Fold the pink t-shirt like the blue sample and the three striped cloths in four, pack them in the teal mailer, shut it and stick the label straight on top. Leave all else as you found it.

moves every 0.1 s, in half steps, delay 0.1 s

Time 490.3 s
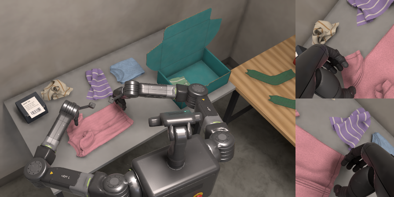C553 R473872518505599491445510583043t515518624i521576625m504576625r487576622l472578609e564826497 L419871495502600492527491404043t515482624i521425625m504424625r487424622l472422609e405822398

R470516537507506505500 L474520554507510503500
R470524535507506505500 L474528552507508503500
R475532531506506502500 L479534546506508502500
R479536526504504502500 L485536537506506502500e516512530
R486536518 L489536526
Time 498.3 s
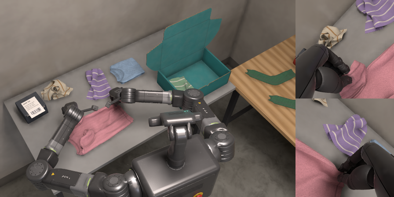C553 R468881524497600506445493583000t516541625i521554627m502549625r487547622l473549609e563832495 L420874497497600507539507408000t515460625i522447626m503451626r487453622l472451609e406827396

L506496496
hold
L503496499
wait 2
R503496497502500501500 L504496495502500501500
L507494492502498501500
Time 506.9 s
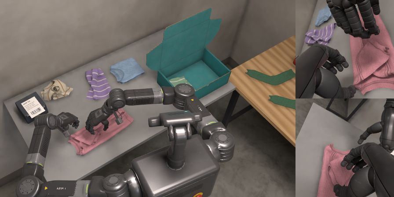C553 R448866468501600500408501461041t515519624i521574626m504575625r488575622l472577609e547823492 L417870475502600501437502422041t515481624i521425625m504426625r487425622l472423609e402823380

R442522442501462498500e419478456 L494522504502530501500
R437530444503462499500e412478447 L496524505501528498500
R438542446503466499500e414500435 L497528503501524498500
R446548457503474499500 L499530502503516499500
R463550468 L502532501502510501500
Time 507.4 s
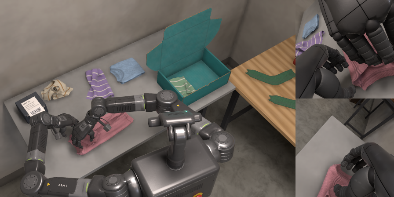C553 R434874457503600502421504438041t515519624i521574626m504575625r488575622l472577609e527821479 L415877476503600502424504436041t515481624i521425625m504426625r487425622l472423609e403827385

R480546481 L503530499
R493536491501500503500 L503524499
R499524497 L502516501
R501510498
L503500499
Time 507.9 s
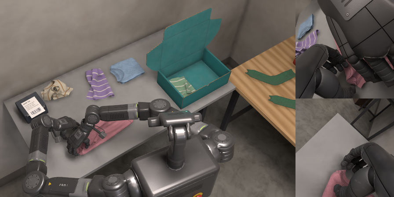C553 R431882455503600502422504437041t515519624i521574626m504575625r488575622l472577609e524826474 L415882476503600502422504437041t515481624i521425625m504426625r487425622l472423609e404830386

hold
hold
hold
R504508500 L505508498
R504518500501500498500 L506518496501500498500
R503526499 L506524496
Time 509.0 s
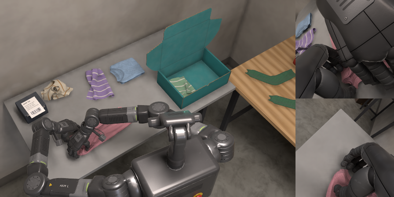C553 R431887454504600503422505437041t515518624i521574626m504575625r488575622l472577609e523828472 L416887475504600503423505437041t515481624i521425625m504426625r487425622l472423609e405832386

hold
Rt500505500i500494500m500495500r500495500l500495500 L503500499500500500500t500494500i500504501m500504501r500506500l500505500
Li500504500
Ri500494500m500495500r500495500l500495500 Li500505500m500505500r500506500l500505500
Rt501505500i500494500m500495500r500495500l500495500 Lt500495500i500506500m500506500r500506500l500505500
Ri500494500m500495500r500495500l500495500 Lt500496500r500506500l500505500
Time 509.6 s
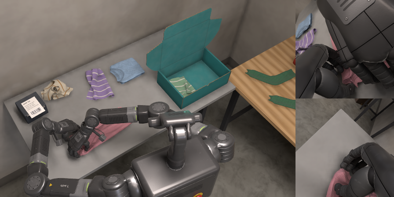C553 R431887454504600503422505437031t515522624i521567626m504569625r488569622l472571609e523828472 L416887475504600504423506437029t515475625i521431625m504431625r487433622l472429609e405832386

Rt500505500i500494500m500495500r500495500l500495500 Lt500496500i500505500m500505500r500506500l501505500
Rt500506500i500494500m500495500r500495500l500495500 Lt500495500i500506500m500505500r500506500l501505500
Rt500506500i500494500m500495500r500495500l500495500 Li500506500m500505500r500506500l500505500
Rt501507500i500493500m500494500r500495500l500495500 L501502498t500495500i500507500m500505500r500506500l500505500
Rt501507499i500493499m500494499r500495500l500495500 Lt500494500i500507500m500506500r500506500l500505500
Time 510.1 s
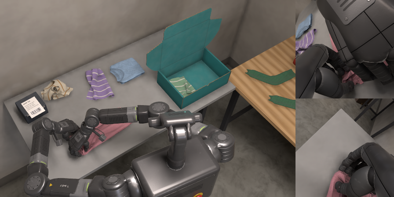C553 R431887454504600503422505437018t514526625i521558626m504561626r488561622l472563609e523828472 L417887475504600504423506437016t515469625i521438626m504438626r487442622l472438609e405832386

Rt501508499i500492499m500494499r500495500l500495500 Lt500494500i500508500m500506500r500506500l500505500
Rt501504499i500493499m500494500r500495500l500495500 Lt500494500i500508499m500506500r500506499l500505500
Ri500493499r500495500l500495500 Lt499493499i500509498m500506499r500506499l500505500
Ri500493499m500495500r500495500l500495500 Lt499492499i500509498m500506499r500505500l500505500
Rm500494499r500494500l501495500 Lt499496499i500504499m500506499l500506500
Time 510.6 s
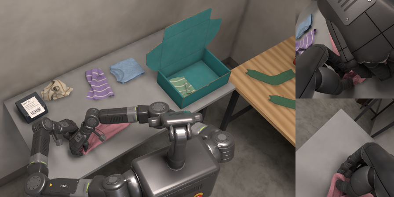C553 R431887454504600503423505437010t515528625i521552626m504554626r488553622l472555609e522828472 L417887475504600504423506437005t515465625i521445626m504445626r487451621l472445609e405832386

R504502502m500494500r500494500l501494500 Lm500506500l500505500
Rt500504500i500499500m500499500 Lm500506500
Rt502522494i499491496m500496497 Lt500494498i500504498m500501499
Rt504538484i497480491m501491494 Lt502476491i499513495m500505496
Rt507547474i496474486m501487492 Lt504460481i498521491m501509494
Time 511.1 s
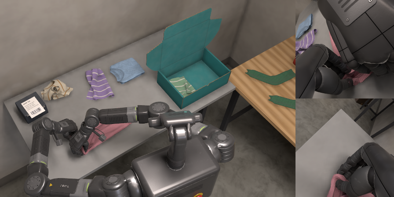C553 R431887454504600503423505437001t515533624i522549625m504550625r488547622l473549609e522828472 L417887475504600504423506437003t515465625i521446626m504449626r487453622l472451609e405832386

Lt507452471i497528486m501513493
Rt507544475i496474486m500486493 Lt506454471
Ri496473485
Rt507544474m500485492
R506502502m500484492 L503504497
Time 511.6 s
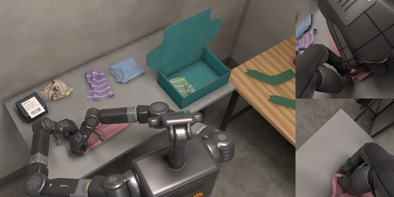C553 R431887454504600503423505437000t515536624i521549625m505549626r488547622l473549609e523828472 L416887475504600504423506437000t517460624i522446626m508448626r487453622l472451609e405832386

L505504498t505455471
R507502503t507545474 L504504500
R507502503 L506504500
R509502506499500502500 L506504500497500501500
L508504501
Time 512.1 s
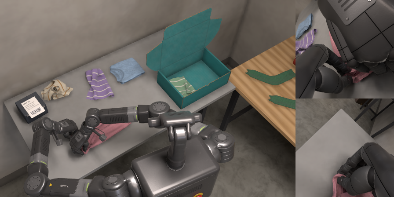C553 R431887455503600503423504437000t515536624i521549625m504549626r488547622l473549609e523829473 L417887476504600503423505437000t517460624i522446626m508448626r487453622l472451609e405832386

R509502506m502485491 L506504502498500504500
L506504502
R507502503 L506504500
hold
R506502502
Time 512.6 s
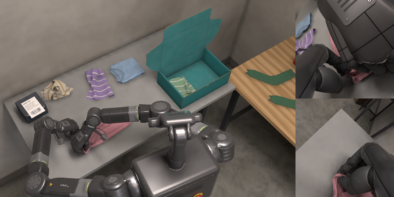C553 R432887455503600503423504437000t515536624i521550625m503548626r488547622l473549609e524829474 L418887476503600503423504437000t517460624i522446626m508448626r487453622l472451609e405832386

R506502502
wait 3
R506498502 L504500500
R506492502499500502500 L504496500497500501500
R507482503 L506486502
R509472506497500503500 L507474503497500503500
R512462507496500505500e513482521 L513462505496500505500
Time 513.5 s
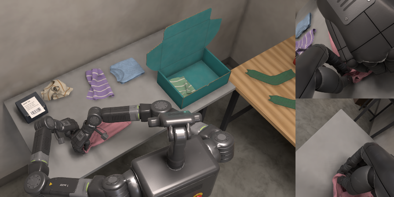C553 R433884456502600502423502437000t515537624i521550625m503548626r488547622l473549609e526828476 L418885477502600501423502437000t517460624i522446626m508448626r487453622l472451609e405831387

R518458509495500507500 L516456509495500507500
R526456515494500509500 L524456516494500509500
R534458523493500508500 L531458524494500510500e500476532
R538466528492500510500 L538464528494500510500
R541472532491500511500e550498537 L539470531492500510500
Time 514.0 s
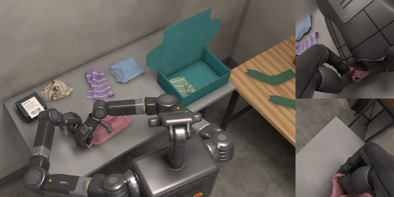C553 R438876460496600497423495437000t515537624i521550626m503548626r488547622l473549609e535826484 L423876480496600497423495437000t517460624i522446626m508448626r487453622l472451609e405826393

R543480533491500511500e553502535 L542478530491500511500
R543482533492500510500e553506530 L543482533493500512500m497514492
R544488531492500510500e550516525 L544488531494500510500
R541490532494500509500 L541490532494500509500
R536494528495500507500 L536492528495500507500t506456472i497530485
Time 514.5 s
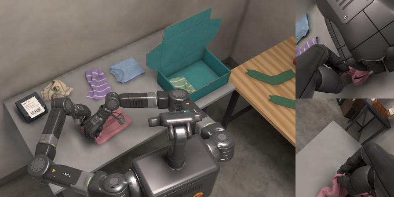C553 R447872467487599491423484438000t515537624i522550626m503548626r488547622l473549609e549828492 L432872488487599491424484437000t516458624i522445627m502450625r487453622l472451609e408824404

R530496521496500505500 L530494521495500507500t506456472m503512494
R523498514496500505500 L523496514
R516498509 L515496511i496532484
Lm502513493
R504498502
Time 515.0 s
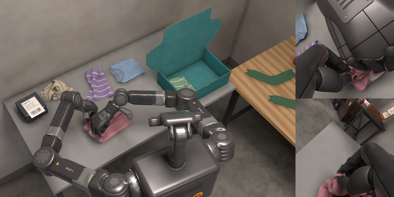C553 R453871472483598488424479438000t515537624i522550626m503548626r488547622l473549609e554830493 L438871492484598488424480438000t517457624i523444627m503451625r487453622l472451609e410823410

L503498499499500502500t505457472
Lt505457472i495533484
hold
Lt505456472
Lm503510494
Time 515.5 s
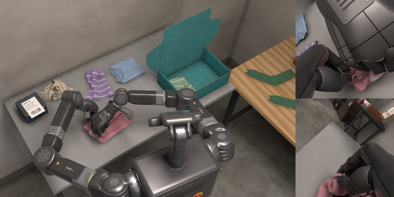C553 R452871472483598488424479438000t515537624i522550626m503548626r488547622l473549609e554830493 L438871492483598488425479438000t517456624i523443627m503453625r487453622l472451609e411823410

hold
Li495534483
Lm503511493
R506496500 L506498502
R511496505499500502500 L511496505
R521496513498500504500 L519496512499500502500
R528496520497500503500 L527494520498500504500
R538496528496500505500 L536494528498500506500
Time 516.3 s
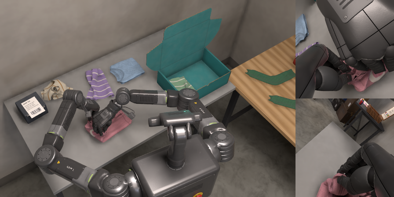C553 R456871475481597487424477439000t515537624i522550626m503548626r488547622l473549609e558831494 L441871495482597487425478438000t517456624i523443627m503453625r487453622l472451609e412823413

R545496533496500505500 L543496533495500507500
R548496537496500505500e547506511 L548496535495502507500
R550496537496500505500e547504511 L550496537498500506500
R550498537498500506500e546506508 L548498537498500506500
R550502537498498506500e544510503 L548502537
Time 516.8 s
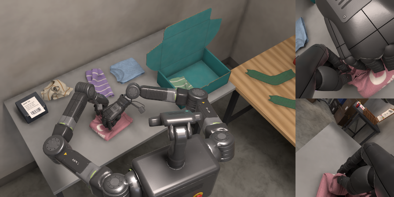C553 R467870484477596484426472439000t515537624i522550626m503548626r488547622l473549609e570833496 L452871504477596484426472439000t517456624i523443627m503453625r487453622l472451609e420822424

R550506537497498503500 L548506537498500504500
R550512537497500503500 L548510537498500504500
R548516537 L548514535498500504500
R546518536 L547516534
R543518533 L543520533499500502500
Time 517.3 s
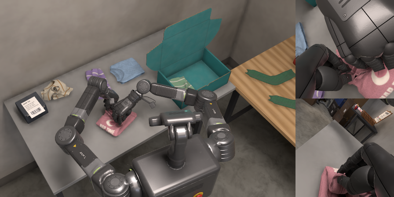C553 R478874492475595482426469440000t515537624i522550626m503548626r488547622l473549609e579836496 L462874512475595482427470439000t517456624i523443627m503453625r487453622l472451609e431822435

R540522529 L539522531
R533522524 L534522527
R528520520500500500500 L527518520
R518514514 L517514511
R510508506 L510508506
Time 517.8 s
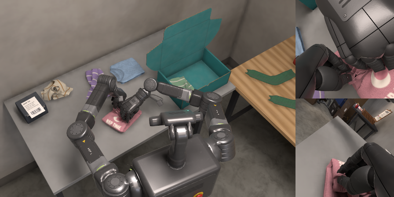C553 R486879498475595482426469440000t515537624i522550626m503548626r488547622l473549609e585838495 L470879518475595482427469440000t517456624i523443627m503453625r487453622l472451609e440824441

R504502502
hold
R501498498
Re500494504
Le499494502
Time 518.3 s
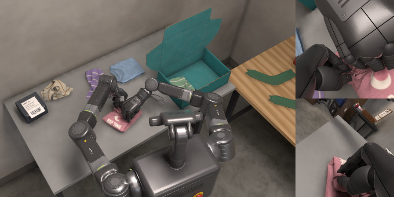C553 R486879498475595482426469440000t515537624i522550626m503548626r488547622l473549609e585838495 L471880518475595482427469439000t517456624i523443627m503453625r487453622l472451609e440824441

hold
hold
hold
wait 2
R497500497 L500498496
hold
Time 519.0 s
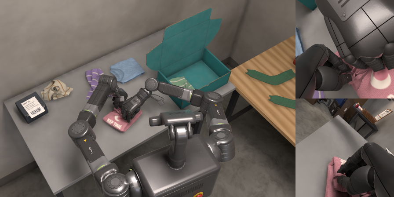C553 R486879498475595482426469440000t515537624i522550626m503548626r488547622l473549609e585837496 L471879518475595482427469439000t517456624i523443627m503453625r487453622l472451609e440823441

L497498497
L499498497
hold
hold
R501494498 L499494497
R501488498 L497488497501500498500
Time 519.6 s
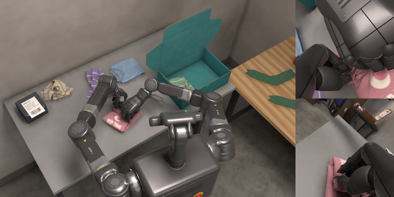C553 R486880498475595482426469440000t515537624i522550626m503548626r488547622l473549609e585837495 L470879518475595482427469439000t517456624i523443627m503453625r487453622l472451609e440823441

R499478497503500499500 L495478496503500497500
R499470497504498495500 L496470494504498495500
R499462497505496493500 L496462494504498495500
R501458498505496493500 L498458495505496493500
R504454502507496494500 L500456500507496494500
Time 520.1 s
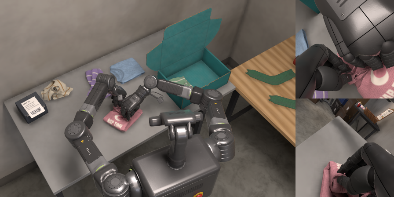C553 R486873498479596485427474438000t515537624i522550626m503548626r488547622l473549609e584833497 L470872518478596485426474438000t517456624i523443627m503453625r487453622l472451609e436821439

R507456505507494494500 L501456503507494494500
R510460508506494496500 L507460505504494495500
R509468510503494497500 L507466505503494497500
R510476508503496499500 L507478505503496499500
R505484504501496498500 L504486502503496499500
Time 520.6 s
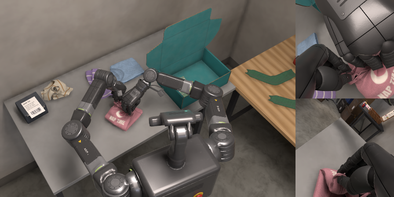C553 R488864501482598488429479433000t515537624i522550626m503548626r488547622l473549609e583828499 L471864519482598488429479433000t517456624i523443627m503453625r487453622l472451609e435819439

L502492501
R501496498
hold
hold
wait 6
R501498498502500501500
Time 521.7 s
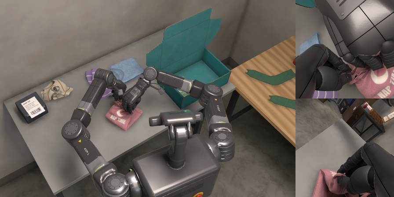C553 R488864501483598487429479433000t515537624i522550626m503548626r488547622l473549609e583827499 L471864520483598488429479432000t517456624i523443627m503453625r487453622l472451609e435819439

R502498501 L503498499
R506498502 L504498502500498500500
R511498509500496500500 L509498506500496500500
R518500514499494502500 L513500510501494503500
R522504520501492503500e504496502 L518504514501492503500
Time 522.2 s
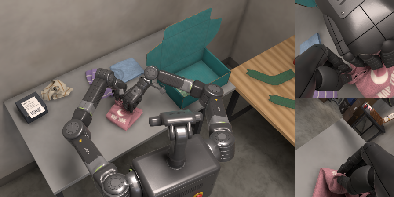C553 R490864503482598487431479431000t515537624i522550626m503548626r488547622l473549609e584827499 L472864521483598488431479431000t517456624i523443627m503453625r487453622l472451609e436818440

R526508521501490503500 L519508516501492503500
R527510524501490503500 L521510517501490503500
R525514523501490503500 L519514516500490504500
R523522522501490503500 L517520516502490505500
R521526522501490503500 L515526515501490503500e524502514
